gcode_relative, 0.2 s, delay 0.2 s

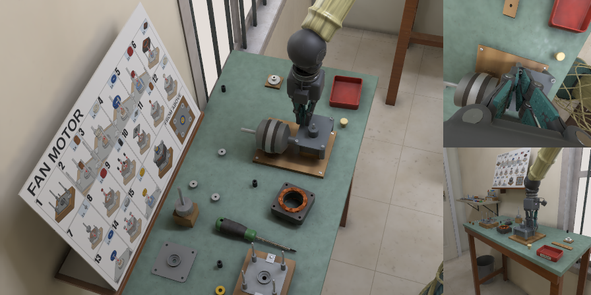R 681 -145 100, 0 0 -100, -100 -1 0, 8. Camera 446 786 1278, 27 -53 -80, -93 -34 -9

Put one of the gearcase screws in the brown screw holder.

G91 G1 X0.7 Y-1.2 Z19.5 A0.0 B0.0 C0.0 S5.1
